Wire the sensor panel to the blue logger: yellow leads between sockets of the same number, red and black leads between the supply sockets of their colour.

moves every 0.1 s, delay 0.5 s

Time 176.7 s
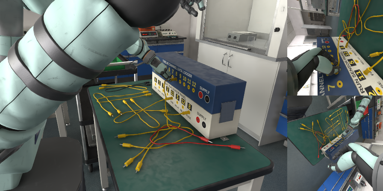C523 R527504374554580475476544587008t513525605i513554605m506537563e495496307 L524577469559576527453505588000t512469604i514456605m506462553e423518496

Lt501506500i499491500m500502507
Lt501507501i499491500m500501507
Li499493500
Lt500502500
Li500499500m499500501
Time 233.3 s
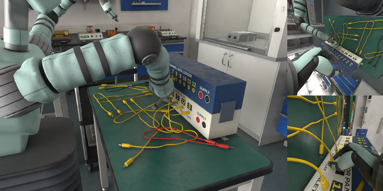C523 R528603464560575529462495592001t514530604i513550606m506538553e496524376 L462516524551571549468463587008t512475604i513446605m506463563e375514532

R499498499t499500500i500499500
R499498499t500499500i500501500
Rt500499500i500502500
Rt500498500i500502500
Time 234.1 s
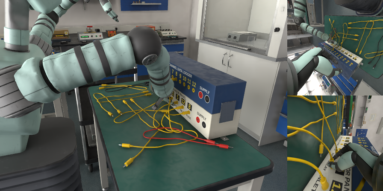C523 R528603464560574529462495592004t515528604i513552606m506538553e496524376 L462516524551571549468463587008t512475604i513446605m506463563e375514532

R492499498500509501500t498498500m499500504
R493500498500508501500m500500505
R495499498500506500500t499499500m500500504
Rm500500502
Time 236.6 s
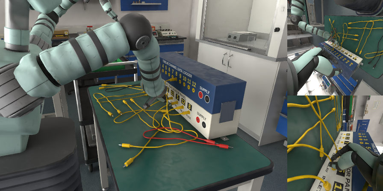C523 R525604463564575519477495597000t513531604i517544606m505536559e490517384 L462516524551571549468463587008t512475604i513446605m506463563e375514532

Rm500500498
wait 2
R501497499499500502500m500501499
R502496499499500505500
R505496500
R507497501500500501500
R509498502
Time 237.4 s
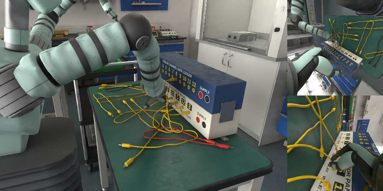C523 R525604463564575519477495597000t513531605i516544606m506537554e490517384 L462516524551571549468463587008t512475604i513446605m506463563e375514532

R510499502
R509499502
hold
R506499499
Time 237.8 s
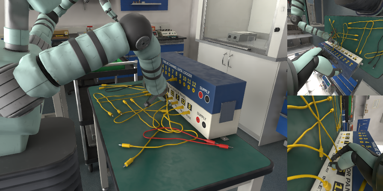C523 R525603463560578518477495597000t514530605i516544606m505537553e490517383 L462516524551571549468463587008t512475604i513446605m506463563e375514532

hold
hold
hold
R503499498
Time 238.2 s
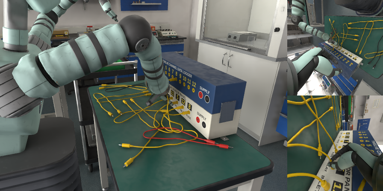C523 R527603464559578518477495597000t514529605i516543606m505538553e491518383 L462516524551571549468463587008t512475604i513446605m506463563e375514532

R501500497
R498500497
R497499496
R497499496
hold
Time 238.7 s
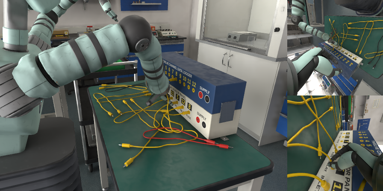C523 R527603464559578518477495597000t514529605i516543606m505538553e491518383 L462516524551571549468463587008t512475604i513446605m506463563e375514532

hold
hold
hold
Rt502507498i500492497m500500502
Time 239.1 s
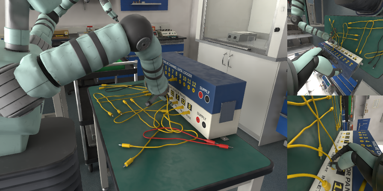C523 R526603464560578518477495597000t512530605i516544606m505538553e491517383 L462516524551571549468463587008t512475604i513446605m506463563e375514532

Rt501500499i498501499m500499506
Rt501494500i498508500m500499507
Rt501494500i498509499m500500505
R499498499t501494500i498509499m500500504
Rt500498500i498504500m500500502
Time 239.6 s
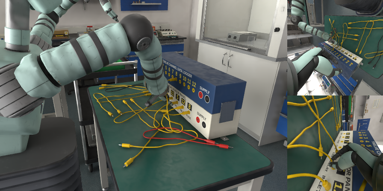C523 R526603463560578518477495597000t512531604i516544606m505538553e491517383 L462516524551571549468463587008t512475604i513446605m506463563e375514532

Ri499501500m500500502
hold
hold
hold
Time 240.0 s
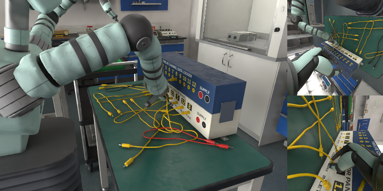C523 R526603463560578518477495597006t513526604i514552605m506537560e491517383 L462516523551571549468463587008t512475604i513446605m506463563e375514532

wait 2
Re503505498
Re508511492
Re510513488
Re510514486
Re510516487
Re510518486
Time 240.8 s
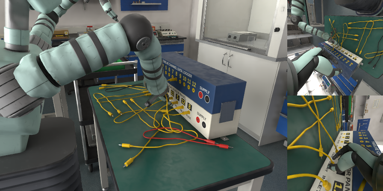C523 R526603463560578518477495597008t512525604i513554605m506537562e491517383 L462516524551571549468463587008t512475604i513446605m506463563e375514532

Re510521487
R498495498e505510492
R494492497e501500497
R488489496500500500500e499493497
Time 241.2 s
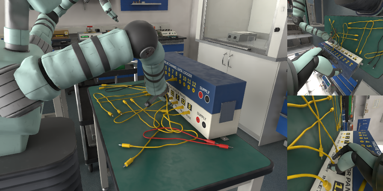C523 R526604463560578518478495597008t512525604i513554605m506537562e494522378 L462516524551571549468463587008t512475604i513446605m506463563e375514532

R483488495499502500500e498491498
R480491497498505499500
R478496500498509499500
R480500503498511498500
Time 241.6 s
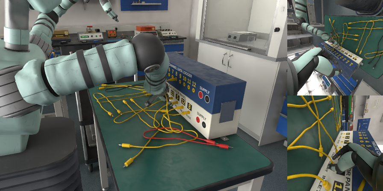C523 R526603463560578518478495597008t512525604i513554605m506537562e497527372 L462516524551571549468463587008t512475604i513446605m506463563e375514532

R484501506497512498500
R489501505497510498500
R493501503498507499500
R496500500499504500500
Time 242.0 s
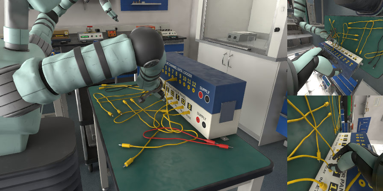C523 R519599462561578514481497598008t512525604i513554605m506537562e497524372 L462516524551571549468463587008t512475604i513446605m506463563e375513532

hold
hold
hold
R500502500
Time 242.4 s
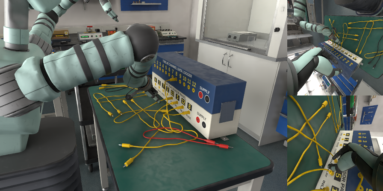C523 R512600464564577501498501600008t512525604i513554605m506537562e494523380 L462516524551571549468463587008t512475604i513446605m506463563e375513532

R499507500500501499500
R499513500
R500518500500501500500e501515507
R502517500500502500500e501515507
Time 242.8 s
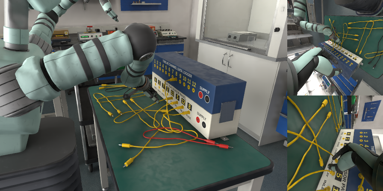C523 R511600464564577498501502600008t512525604i513554605m506537562e493523382 L462516523551571549468463587008t512475604i513446605m506463563e375513532

R505513500e501513505
R510507502e501509502
R513501503501500500500e500505502
R510499502
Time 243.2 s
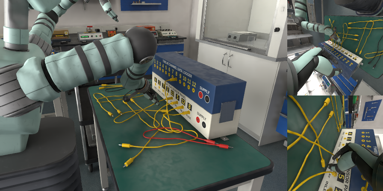C523 R511604465565576497502502600008t512525604i513554605m506537562e494526383 L462516524551571549468463587008t512475604i513446605m506463563e375513532

R507498501
R504499499i500500501
R501499499
hold
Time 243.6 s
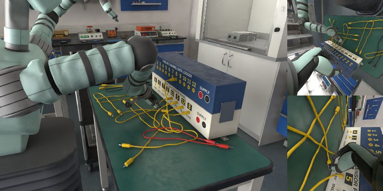C523 R514610466565576496504502600008t512525604i513554605m506537562e494531385 L462516524551571549468463587008t512475604i513446605m506463563e375514532

hold
R500501499500502500500
R500503500500504500500
R501505501500504500500i500500499
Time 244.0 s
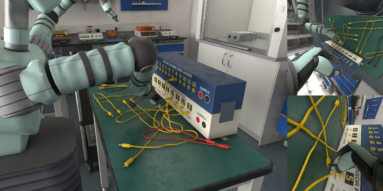C523 R518610466564576496504502600008t512525604i513554605m506537562e494532385 L462516524551571549468463587008t512475604i513446605m506463563e375514532

R501507500500503500500
R500506499500502500500
R500504499i500501500m499500500
R500502499
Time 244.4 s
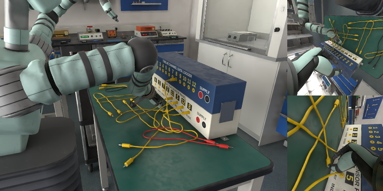C523 R518611467564576495505502600008t512525604i513554606m506537562e494532386 L462516524551571549468463587008t512475604i513446605m506463563e375514532

hold
hold
Rt500505500i500497500
hold
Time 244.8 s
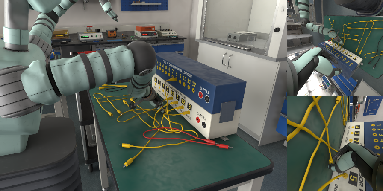C523 R518614467564576493510501600008t512525604i513553605m506537562e494535387 L462516524551571549468463587008t512475604i513446605m506463563e375514532

Ri500496500
Rt500504500i500495500
Rt500502499i500497499
Rt501509497i502490497m500500499
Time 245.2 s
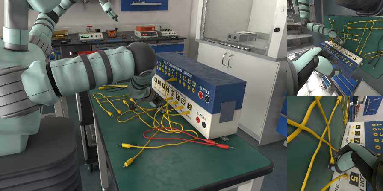C523 R518614467564576493510501599008t512525604i513553605m505537562e494535388 L462516524551571549468463587008t512475604i513446605m506463563e375514532

Rt502516494i503484494m500500497
Rt502517494i503482494
Rm500500497
Rm500500497
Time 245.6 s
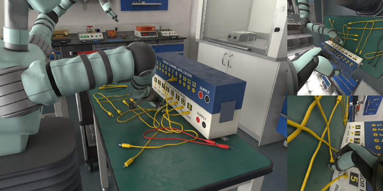C523 R518614467564576493510501600003t512529605i513552606m505537562e494535388 L462516524551571549468463587008t512475604i513446605m506463563e375514532

hold
Rt502516494i503483493m500500497
hold
R499500498
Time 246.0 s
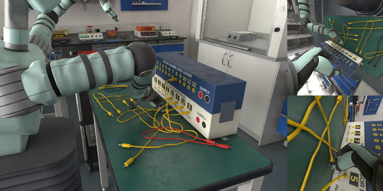C523 R518614467564576493510501599000t513531604i513551605m505537560e494535388 L462516524551571549468463587008t512475604i513446605m506463563e375514532

R498499498m500500498
R494497497
R489495497
R485495496t502514495i503486495m500501498
R481496495t501509497i501491497
R481493496t501508498i501492498
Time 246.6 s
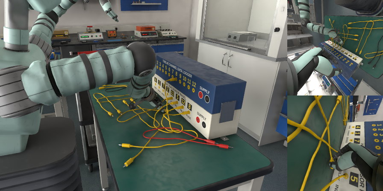C523 R518614467564576492510501599000t512531604i513550606m505537556e494535388 L462516524551571549468463587008t512475604i513446605m506463563e375514532

R483490497
R488484497e496486502
R493478497m500500501
R493474494500499500500
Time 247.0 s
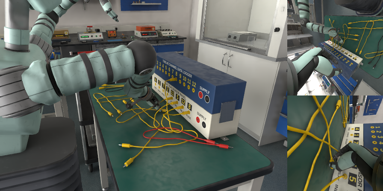C523 R514613466564576492510502599001t512530604i513550605m505537554e493534387 L462516524551571549468463587008t512475604i513446605m506463563e375514532

R491473489500498500500
R488473482501496500500
R485471475501493500500t501510497i502489496
R485468472501491500500t501512496i502488495e501473466
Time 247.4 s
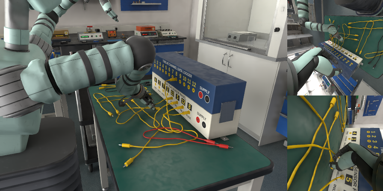C523 R507609465564576492510502600002t512530605i513551606m505538553e492530388 L462516524551571549468463587008t512475604i513446605m506463563e375514532

R488465472501490500500t501514495i502486495m500500499e498472463
R494463474501488500500t502516495i502485495e497474457
R503463475501487501500t503517494i503484494
R514467476501487501500t503518493i503483493
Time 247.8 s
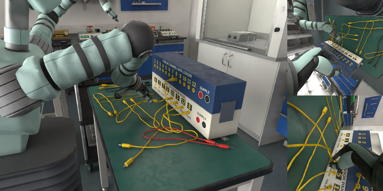C523 R503598461564576495506501600002t512530605i513551606m505538553e492520382 L462516524551571549468463587008t512475604i513446605m506463563e375514532

R525473477501487501500
R532481481501488501500t502515495i502485495
R536491486502491500500t502516494i503484494
R537500492502495500500t502517493i503483493
